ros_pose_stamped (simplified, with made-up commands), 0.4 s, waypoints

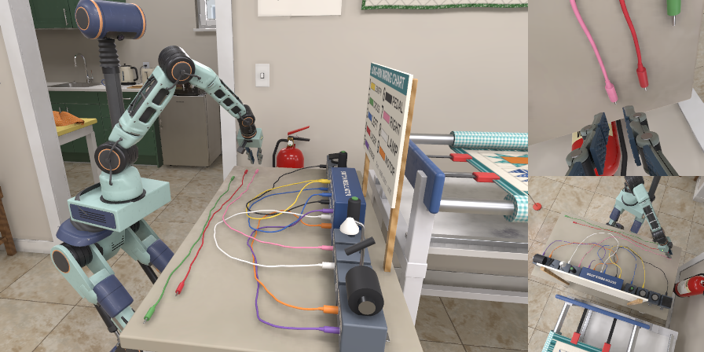R 296 528 68, -11 58 -81, -98 -19 -1, 22. Base. Camera 918 -838 548, -37 86 -35, 92 39 0
pose: {position: {x: 0.2956, y: 0.5278, z: 0.0681}, orientation: {x: -0.734, y: 0.604, z: 0.237, w: 0.200}}
gripper: {position: 0.0220}
base: {forward: 0.0000, left: 0.0000, turn_left: 0.000}

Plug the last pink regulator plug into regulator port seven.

pose: {position: {x: 0.2961, y: 0.5298, z: 0.0260}, orientation: {x: -0.733, y: 0.604, z: 0.240, w: 0.201}}
base: {forward: 0.0002, left: 0.0000, turn_left: 0.000}
